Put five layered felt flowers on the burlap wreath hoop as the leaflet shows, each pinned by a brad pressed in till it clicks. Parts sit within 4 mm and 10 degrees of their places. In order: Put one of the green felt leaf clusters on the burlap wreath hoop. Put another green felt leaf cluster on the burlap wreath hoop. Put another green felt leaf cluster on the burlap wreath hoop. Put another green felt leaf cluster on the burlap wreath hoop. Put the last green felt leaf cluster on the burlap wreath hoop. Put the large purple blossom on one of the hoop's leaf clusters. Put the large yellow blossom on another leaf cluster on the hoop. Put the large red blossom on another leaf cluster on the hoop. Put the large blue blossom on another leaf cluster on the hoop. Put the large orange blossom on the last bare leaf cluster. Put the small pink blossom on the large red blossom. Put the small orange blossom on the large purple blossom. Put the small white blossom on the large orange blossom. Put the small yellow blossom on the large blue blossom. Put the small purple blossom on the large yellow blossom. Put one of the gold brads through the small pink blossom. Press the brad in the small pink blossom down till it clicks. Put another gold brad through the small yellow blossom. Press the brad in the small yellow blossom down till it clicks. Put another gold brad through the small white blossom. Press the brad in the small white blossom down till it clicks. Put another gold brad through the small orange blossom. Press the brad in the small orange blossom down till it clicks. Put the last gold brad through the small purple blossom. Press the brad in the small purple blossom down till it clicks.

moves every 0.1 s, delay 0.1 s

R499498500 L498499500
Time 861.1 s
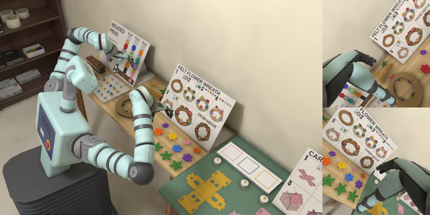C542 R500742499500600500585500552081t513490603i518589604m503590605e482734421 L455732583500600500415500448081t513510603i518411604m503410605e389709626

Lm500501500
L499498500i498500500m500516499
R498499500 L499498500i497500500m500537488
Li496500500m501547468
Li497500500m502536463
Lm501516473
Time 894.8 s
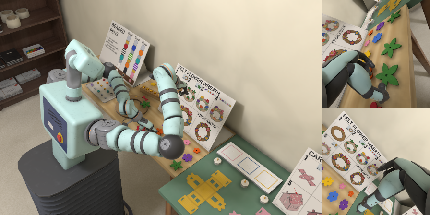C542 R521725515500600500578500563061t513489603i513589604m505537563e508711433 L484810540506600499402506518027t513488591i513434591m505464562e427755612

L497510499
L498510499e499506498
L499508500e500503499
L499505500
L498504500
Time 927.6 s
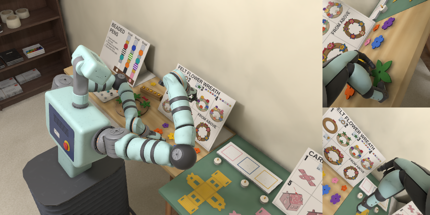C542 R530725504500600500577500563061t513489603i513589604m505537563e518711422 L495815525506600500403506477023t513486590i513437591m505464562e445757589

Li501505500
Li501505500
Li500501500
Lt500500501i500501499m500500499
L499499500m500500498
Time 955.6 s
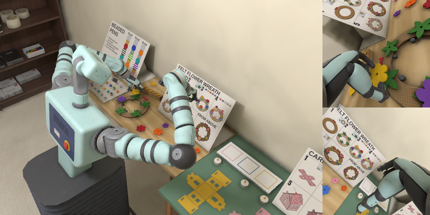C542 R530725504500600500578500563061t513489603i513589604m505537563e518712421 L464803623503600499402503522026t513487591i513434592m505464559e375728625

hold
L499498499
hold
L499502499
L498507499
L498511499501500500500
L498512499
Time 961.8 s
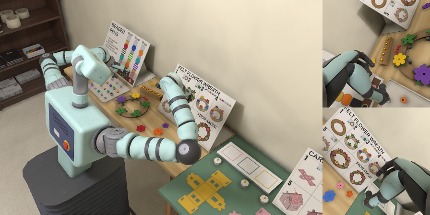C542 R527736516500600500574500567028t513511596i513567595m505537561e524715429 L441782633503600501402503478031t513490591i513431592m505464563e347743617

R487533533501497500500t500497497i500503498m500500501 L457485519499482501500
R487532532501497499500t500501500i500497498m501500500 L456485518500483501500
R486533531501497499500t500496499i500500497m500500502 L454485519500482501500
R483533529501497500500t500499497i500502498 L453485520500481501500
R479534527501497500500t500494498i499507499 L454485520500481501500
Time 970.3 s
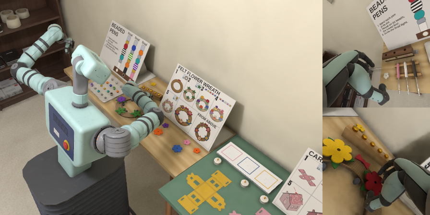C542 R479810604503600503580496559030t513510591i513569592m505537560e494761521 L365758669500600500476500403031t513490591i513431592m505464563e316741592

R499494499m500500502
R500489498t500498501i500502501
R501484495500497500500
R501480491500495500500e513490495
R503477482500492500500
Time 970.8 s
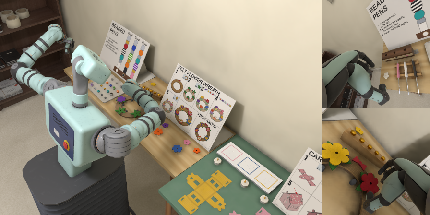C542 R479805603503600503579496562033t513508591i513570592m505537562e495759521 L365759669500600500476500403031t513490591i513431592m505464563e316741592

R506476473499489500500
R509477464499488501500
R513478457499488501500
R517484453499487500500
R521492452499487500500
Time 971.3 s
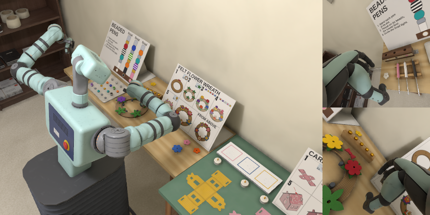C542 R484794585502600504564496577033t513508592i513571593m505537562e512755508 L365758669500600500476500403031t513490591i513431592m505464563e316741592

R524499453499488500500
R527503454499488500500
R528506454499488500500
R528508455499488500500
R527508455499487500500
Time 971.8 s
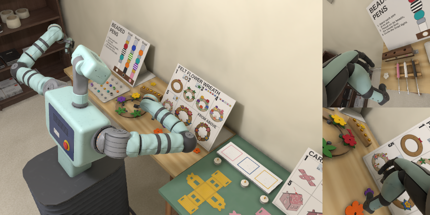C542 R497795560502600504544496590033t513508592i513571593m505537562e528757478 L365758669500600500476500403031t513490591i513431592m505464563e316741592

R528508455499487500500
R528508455499488500500
R528508455499488501500
R527509456499488501500
R526511458499488500500
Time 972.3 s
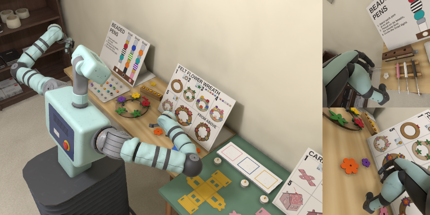C542 R512800535500600503521497598033t513508592i513571593m505537562e530752443 L365758669500600500476500403031t513490591i513431592m505464563e316741592

R523514464500488500500
R518515472500488500500
R511515482500489500500
R506515490500491500500e499498498
R503509495499495500500
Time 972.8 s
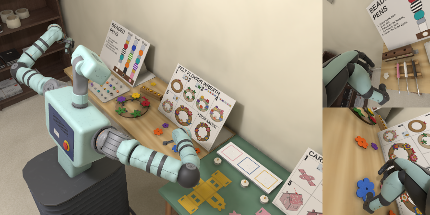C542 R522808520500600503499497600033t513508592i513571593m505537562e525744425 L365758669500600500476500403031t513490591i513431592m505464563e316741592

hold
R499499499500500500500
hold
hold
R499504499
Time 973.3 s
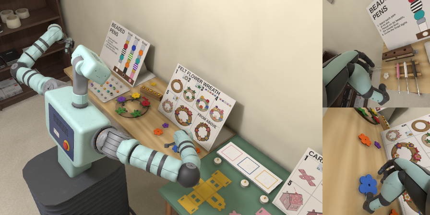C542 R522810519500600503497497600033t513508592i513571593m505537562e525744425 L365758669500600500476500403031t513490591i513431592m505464563e316741592

R499509499
R499510499
R499508499
R500506499
R500505499
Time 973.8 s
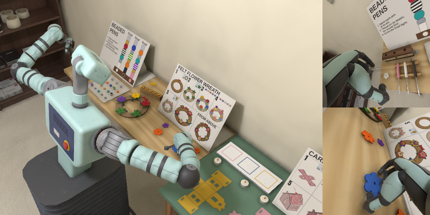C542 R522815519500600503497497600033t513508592i513571593m505537562e525747426 L365758669500600500476500403031t513490591i513431592m505464563e316741592

R500503499501501500500
Rt500502499i500498499
Rt501505499i500495499
hold
Rt501504500i500496500
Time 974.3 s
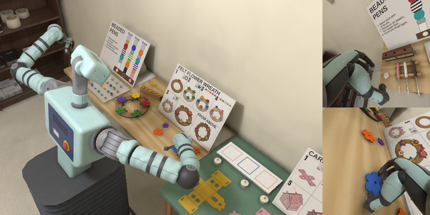C542 R522815519500600503498497600029t513511591i513568592m505537562e525747426 L365758669500600500476500403031t513490591i513431592m505464563e316741592

Rt501505500i501495500
Rt500501500i500499499
R500501499t500502500i500499499m500500498
R500497499
R500492500t500502500i500498500m500500497
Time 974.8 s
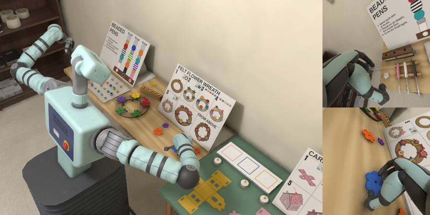C542 R522815519500600503498497600026t513512590i513566591m505537561e525747426 L365758669500600500476500403031t513490591i513431592m505464563e316741592

R498485501
R496480502
R490479508500501500500
R485480515
R481484521500501500500
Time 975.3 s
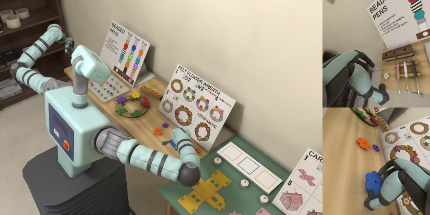C542 R519807522500600503498497600026t513513591i513566592m505537559e525744426 L365758669500600500476500403031t513490591i513431592m505464563e316741592

R479489523500501500500
R478494524500502500500
R477496524
R477497524501501500500
R477499523501502500500
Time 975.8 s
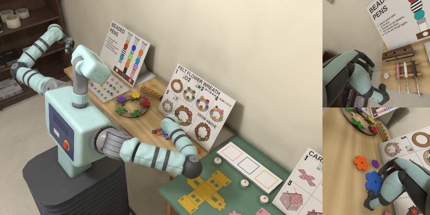C542 R508803536500600503501497600026t513513591i513566592m505537559e529750440 L365758669500600500476500403031t513490591i513431592m505464563e316741592

R477499523
R478499524500501500500
R478498524500501500500
R477498524501502500500
R477499523
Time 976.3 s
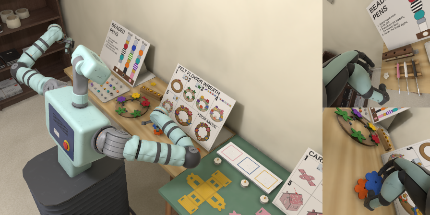C542 R495803550500600503504497600026t513513591i513566592m505537559e530758458 L365759669500600500476500403031t513490591i513431592m505464563e316741592

R478499523501501500500
R478498523500501500500
R478498524500502500500
R477498524
R477498523501501500500
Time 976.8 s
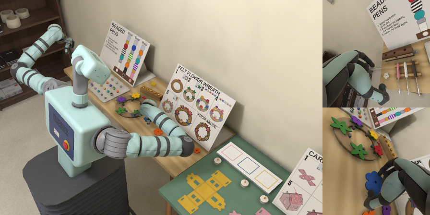C542 R483803564500600503507497600026t513513591i513566592m505537559e526763477 L365759669500600500476500403031t513490591i513431592m505464563e316741592

R477499523501501500500
R478498523501502500500
R478498523
R478498523501501500500
R481498520
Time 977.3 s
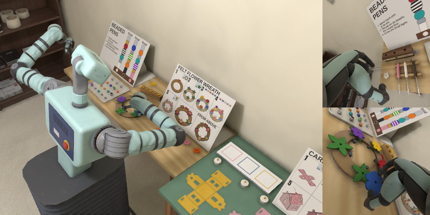C542 R471803578500600503510497599026t513513591i513566592m505537559e518765495 L365758669500600500476500403031t513490591i513431592m505464563e316741592

R485498515500501500500
R492499507
hold
R499498498501500500500
hold
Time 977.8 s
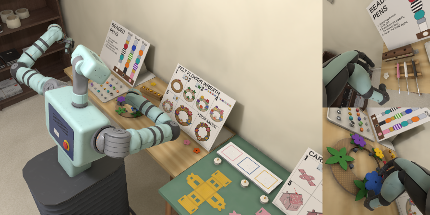C542 R466803584500600503511497599026t513513591i513566592m505537559e512765503 L365759669500600500476500403031t513490591i513431592m505464563e316741592

R500499499
R500504498
R501509497
R501511497501501499500
R501512497
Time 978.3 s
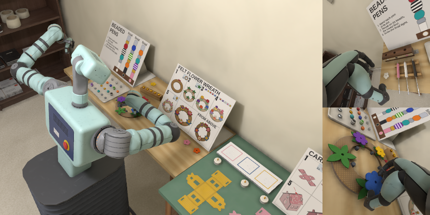C542 R466806584500600503511497599026t513513591i513566592m505537559e512767502 L365759669500600500476500403031t513490591i513431592m505464563e316741592

R500510498
R500507499
hold
Rt501502500m500500499
hold
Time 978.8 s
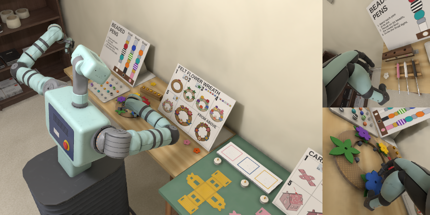C542 R466811584501600504512496599026t513513591i513566592m505537559e511770501 L365759669500600500476500403031t513490591i513431592m505464563e316741592

hold
Rt500501500i500499500
Rt499500500i500499500m500500501
Rt499499500i500501500
Rt499498500i500502500
Rt499497500i500503500
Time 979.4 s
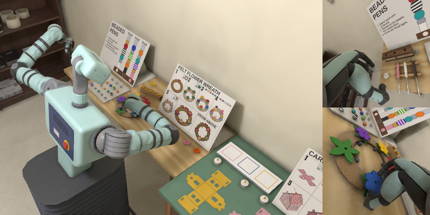C542 R466810584501600504512496599026t513512591i513566592m505537559e511770501 L365759669500600500476500403031t513490591i513431592m505464563e316741592

Rt500498500
Rm500500501
Rm500500502
R500497498m500500503
R500492498
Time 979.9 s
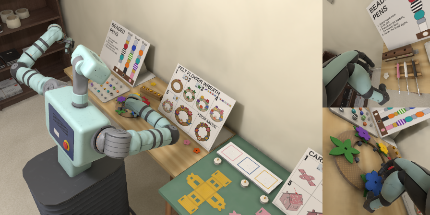C542 R466810584501600504512496599030t512510591i513569592m505537560e511770501 L365758669500600500476500403031t513490591i513431592m505464563e316741592

R501488497500499500500t500498501i499502501
R504486494500496500500
R510486489500491500500i500501501
R517488482500486500500
R522491475500484501500
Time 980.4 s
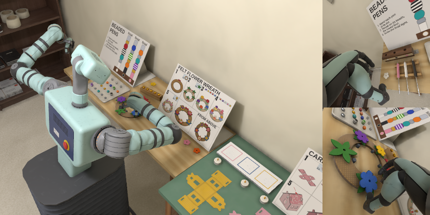C542 R468805581501600504505496600033t512508592i512570593m505537562e515766498 L365759669500600500476500403031t513490591i513431592m505464563e316741592

R527495470499483501500
R530497468499483500500
R531498467499483500500
R531500466499483500500
R531502467500483501500
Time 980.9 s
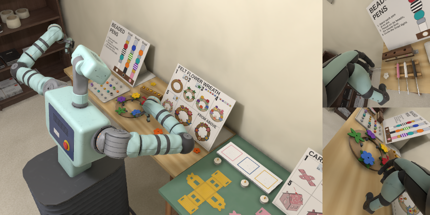C542 R483803565500600504473496596033t512508592i513570593m505537562e527760478 L365758669500600500476500403031t513490591i513431592m505464563e316741592

R528505470500483501500
R523509475499483500500
R517512482499485500500
R510513489499487500500
R504509495499491500500
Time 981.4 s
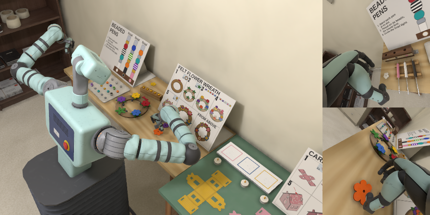C542 R496807551498600503445496583033t512508592i513570593m505537562e530758461 L365758669500600500476500403031t513490591i513431592m505464563e316741592

R501504498500496500500
R500500498500499500500
hold
hold
R501505499
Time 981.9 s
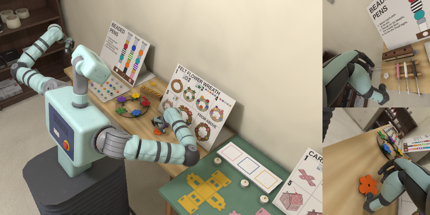C542 R497810550498600503438497578033t512508592i513570593m505537562e530759461 L365758669500600500476500403031t513490591i513431592m505464563e316741592

R501510499
R500510498
R500508498
R500506499
R500504499
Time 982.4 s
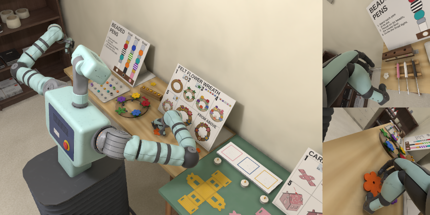C542 R498814550498600502438497578033t512508592i513570593m505537562e529762461 L365758669500600500476500403031t513490591i513431592m505464563e316741592

hold
Rt501503499i500498498
Rt501505499i500496498
Ri500496499
Rt501504500i501495500
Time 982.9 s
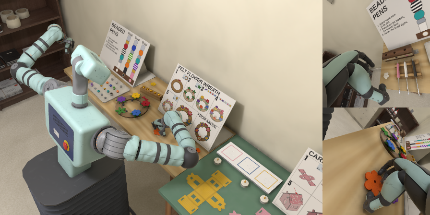C542 R498815550498600502438497578030t513510591i513568591m505537562e529762461 L365758669500600500476500403031t513490591i513431592m505464563e316741592

Ri500499500
Rt500502500i500499500m500500499
Rm500500498
R499497499t500503500i500498500m500500497
R498491499
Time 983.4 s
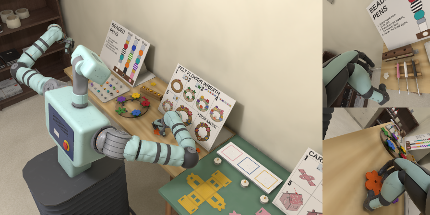C542 R498815550498600502438497578027t513512590i513566591m505537561e529762461 L365758669500600500476500403031t513490591i513431592m505464563e316741592

R497484500
R496481502i500498499m500500499
R489479506
R482479511500499500500
R478485515
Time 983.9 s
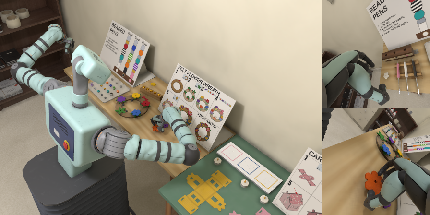C542 R495808551498600503438497578026t513513591i513566591m505537559e530758463 L365758669500600500476500403031t513490591i513431592m505464563e316741592

R475490517500499501500
R474494517
R474496517
R474497517501499500500
R474498518
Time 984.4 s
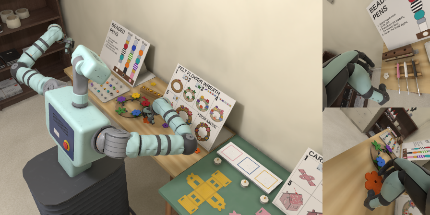C542 R482803561497600502437497577026t513513591i513566591m505537558e528757477 L365759669500600500476500403031t513490591i513431592m505464563e316741592

R473499518
R473499517
R474498517500499500500
R474498518
R474498517
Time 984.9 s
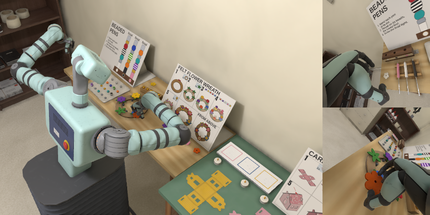C542 R467803572498600502435497576026t513513591i513566591m505537558e522758492 L365758669500600500476500403031t513490591i513431592m505464563e316741592

R474498517501499500500
R474498517
R474498517
R473499517
R474498517501499500500
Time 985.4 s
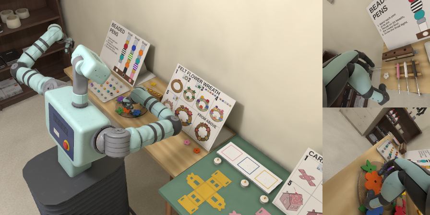C542 R453803583498600502434497575026t513513591i513566591m505537558e513759506 L365758669500600500476500403031t513490591i513431592m505464563e316741592

R478498514
R484498510
R491498505
hold
hold
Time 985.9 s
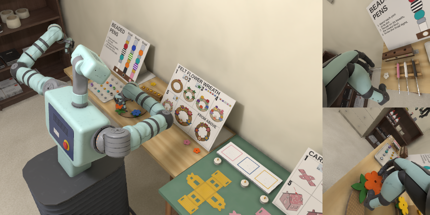C542 R443803591498600502434497575026t513513591i513566591m505537558e504758515 L365759669500600500476500403031t513490591i513431592m505464563e316741592

hold
R502505497
R503510496
R502512497501500500500
R501512497
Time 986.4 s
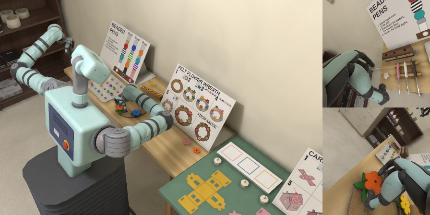C542 R443805590498600502434497575026t513513591i513566591m505537558e505760514 L365759669500600500476500403031t513490591i513431592m505464563e316741592

R501509498
R500505499
R500502499
hold
hold
